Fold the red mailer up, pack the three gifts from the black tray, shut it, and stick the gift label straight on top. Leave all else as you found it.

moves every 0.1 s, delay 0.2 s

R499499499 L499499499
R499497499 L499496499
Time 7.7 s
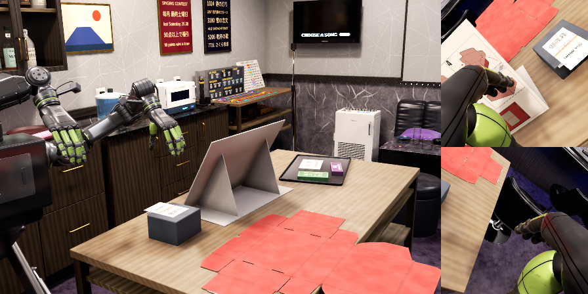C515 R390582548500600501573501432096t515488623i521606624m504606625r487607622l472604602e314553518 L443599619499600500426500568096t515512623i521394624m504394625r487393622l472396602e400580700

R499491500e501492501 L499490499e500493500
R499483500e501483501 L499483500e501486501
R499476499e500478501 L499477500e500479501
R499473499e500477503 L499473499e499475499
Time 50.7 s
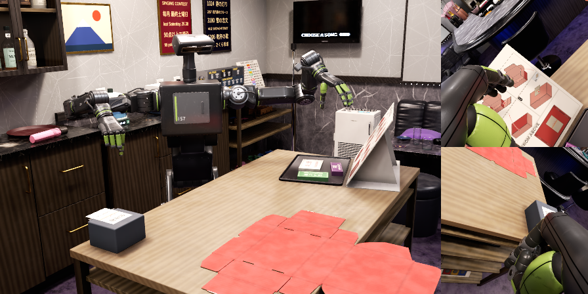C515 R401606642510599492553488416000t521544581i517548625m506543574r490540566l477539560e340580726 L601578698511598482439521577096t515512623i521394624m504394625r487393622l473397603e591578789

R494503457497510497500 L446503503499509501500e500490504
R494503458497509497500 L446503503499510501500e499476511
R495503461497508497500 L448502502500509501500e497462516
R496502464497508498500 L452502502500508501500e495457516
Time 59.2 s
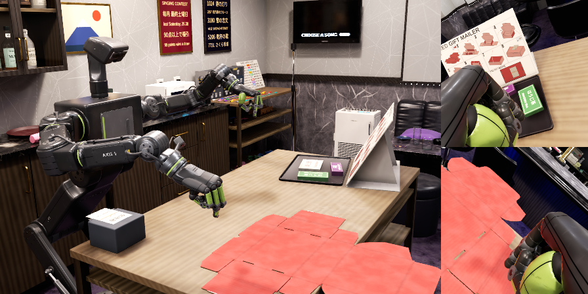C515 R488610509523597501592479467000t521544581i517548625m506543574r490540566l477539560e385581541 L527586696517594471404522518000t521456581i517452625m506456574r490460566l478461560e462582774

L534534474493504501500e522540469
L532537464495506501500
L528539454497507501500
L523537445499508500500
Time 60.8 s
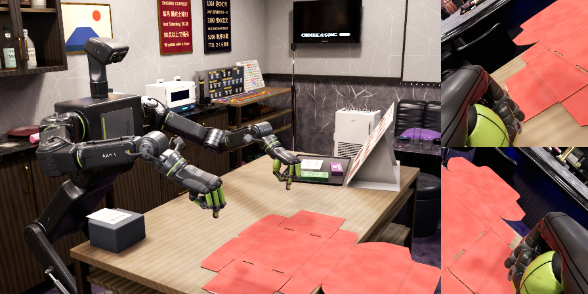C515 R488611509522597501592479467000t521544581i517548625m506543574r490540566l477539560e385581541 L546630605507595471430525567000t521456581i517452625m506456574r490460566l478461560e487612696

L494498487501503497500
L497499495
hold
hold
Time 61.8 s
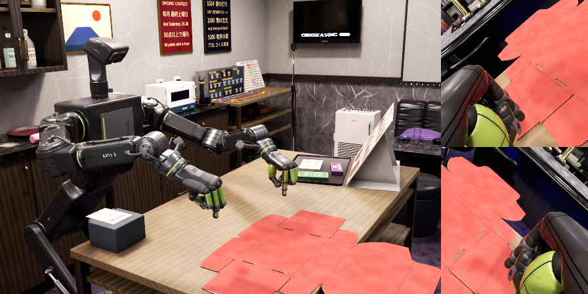C515 R488611509523597501592479467000t521544581i517548625m506543574r490540566l477539560e385581541 L543630597511596473436527572000t521456581i517452625m506456574r490460566l478461560e486611692

R499500501 L500500501
R497509500 L500505501
R495521498 L500511501
R494532496500501500500 L501518501
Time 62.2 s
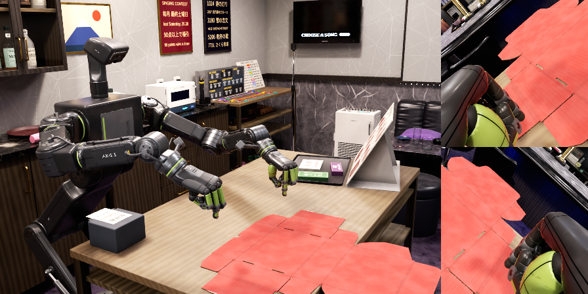C515 R488611509523597501592479467000t521544581i517548625m506543574r490540566l477539560e385581541 L543631597511596473436527572000t521456581i517452625m506456574r490460566l478461560e486611692

R493539495 L501521500
R492542495500501500500 L501521500
R493542496 L501519501
R496538499 L501515502
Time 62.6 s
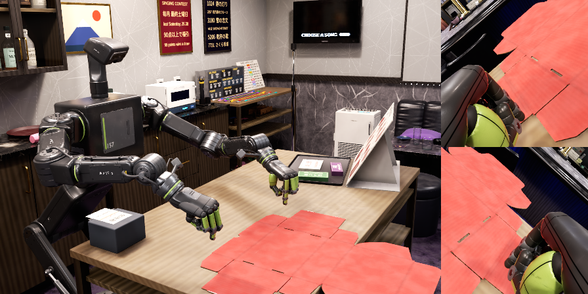C515 R485629506522597501592479465000t521544581i517548625m506543574r490540566l477539560e381590540 L543640597511596473436527572000t521456581i517452625m506456574r490460566l478461560e484615691

R499533501e504513504 L500512501
R500525502e504509504 L500509501
R499517502 L500507501
R499512502 L499506501
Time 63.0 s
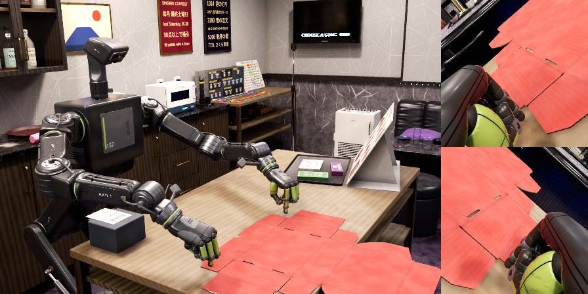C515 R484643505522597501591479465000t521544581i517548625m506543574r490540566l477539560e381595541 L544646597511596473436527572000t521456581i517452625m506456574r490460566l478461560e483617691

R499509501 L499506501
R499507501 L499505502501500500500
hold
hold
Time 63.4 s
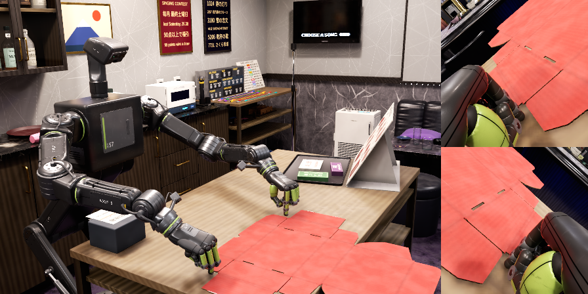C515 R484647505523597500591478465000t521544581i517548624m506543574r490540566l477539560e382597542 L544647597512595473436528572000t521456581i517452625m506456574r490460566l478461560e482617691

hold
R501506505 L497505497
R503504509 L495504494
R504503513 L492503493
R503503514 L491503497
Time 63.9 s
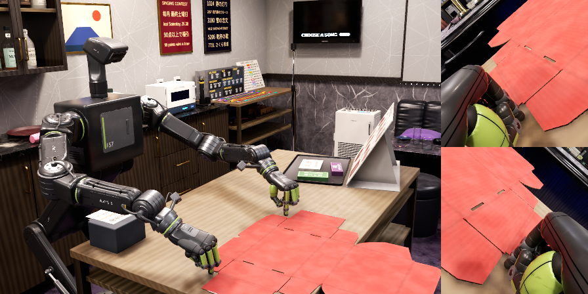C515 R485647505524597500591478465000t521544581i517547624m506543574r490540566l477539560e383598542 L544647596512596473436528572000t521456581i517452625m506456574r490460566l478461560e482617690

R496502519 L488502509
R491502528i500501500 L484502519
R487502534 L481502525i500503499e499511531
R486502536 L480502527
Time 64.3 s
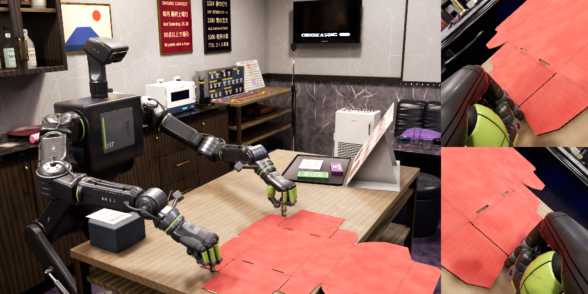C515 R485647509523597500591479464000t521544581i517549625m506543574r490540566l477539560e380597541 L541647596512596474436528572000t521456581i517450625m506456574r490460566l478461560e482619692

R486502536501498500500i500502501 L479502527500500501500
R486502535e485497496 L480502527i500502499
R486502535e486498497 L480502527
R486502535i501497499 L480502527
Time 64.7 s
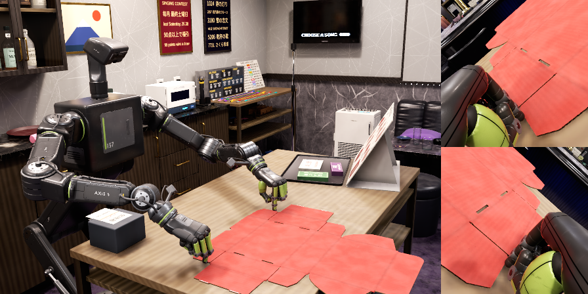C515 R479647521523597500591478465000t521544581i517550625m506543574r490540566l477539560e371597539 L535647609513596474436528571000t521456581i517452625m506456574r490460566l478461560e481623706

R486502535i501495498 L480502527500500501500
R486502535 L480502527i500499500
R485502535i501495498 L480501527
R485501535i501495499 L480501527i499499501
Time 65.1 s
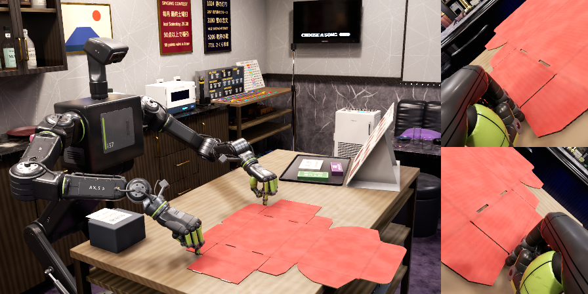C515 R473647534523597500591478465000t521544581i517551625m506543574r490540566l477539560e364596538 L528647621513596474435528571000t521456581i517453624m506456574r490460566l478461560e479626720

R485501534501498500500i500501501 L480501527499500501500i500502500
R485501534i500500499 L480501527i499498501
R485501534i501497499 L480501527i500502499
R485501534i501495498 L480501526500500501500i500502499
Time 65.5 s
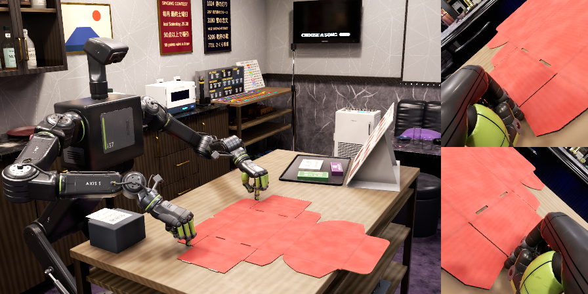C515 R467647546523597500592478466000t521544581i517547624m506543574r490540566l477539560e359598538 L521647634513596474435528570000t521456581i517451625m506456574r490460566l478461560e475626734

R485501534 L480501526
R485500534502498500500i501496498 L480501527i500503499
R485500534i501497499e499501501 L480501527e487481532
R485500533 L480501527e487478531
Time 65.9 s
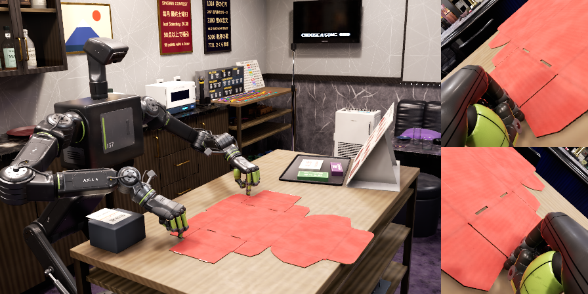C515 R461647559523597500592478466000t521544581i518544623m506543574r490540566l477539560e356599539 L515647647514596474434528570000t521456581i517452624m506456574r490460566l478461560e470623748

R487499530i500499500 L482501524500500501500i500503499e488478527
R489499525 L485500521e489479523
R491498512 L493496517i500502499
R493496499i500501500 L501490513i500499500
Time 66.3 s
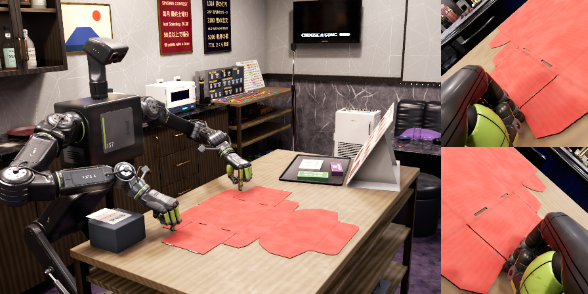C515 R455647571523597501592479467000t521544581i519541622m506543574r490540566l477539560e355601539 L508647659513596474434528570000t521456581i518454624m506456574r490460566l478461560e465614762

R495491493i500502501 L503478506
R497486495i499504501 L500468497500501500500
R499481499i499502501 L500468485502506500500
R500478502i499502501 L503474475504512500500
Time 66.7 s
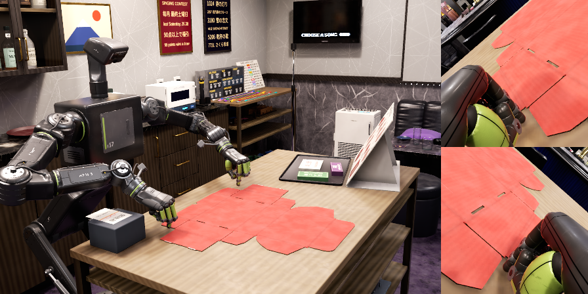C515 R452645573523597502592479468000t521544581i518544623m506543574r490540566l477539560e353599539 L507641664512596474434528570000t521456581i518455623m506456574r490460566l478461560e464605767

R503477509499498501500i500502501 L505483468504516500500
R505479516499497502500 L506490466504518500500
R507485523499496502500i500502501 L506493465505518500500
R508492530499495502500 L506493465505518500500
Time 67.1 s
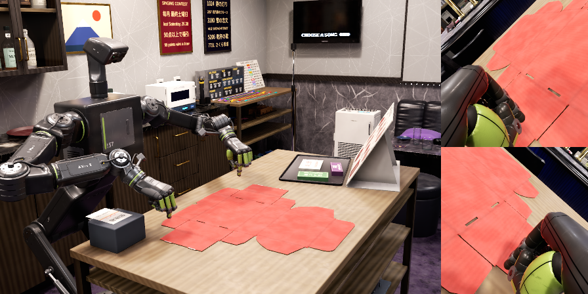C515 R452637574522597502593479469000t521544581i517546624m506543574r490540566l477539560e355597538 L508632655509597477446525580000t521456581i518454624m506456574r490460566l478461560e472609757

R508496533499495503500e535502504 L505493465505518500500
R508497533499495503500 L505492465504518499500
R508497533498494503500 L505492465504518499500
R508498533498494503500 L506493466504518499500
